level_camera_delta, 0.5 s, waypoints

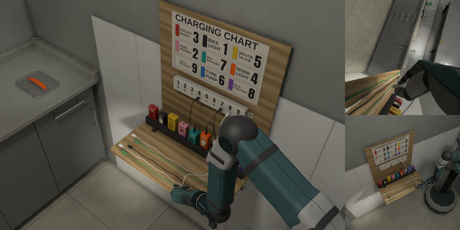R 32 1064 768, 1 51 86, -100 -2 3, 2, tips 15 34 124, 16 57 125, 7 45 62. Base. Camera 1989, 0 67 74, 100 0 0

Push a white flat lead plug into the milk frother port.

R642404570484548524498t501511496i502490497m500500500 B500500500
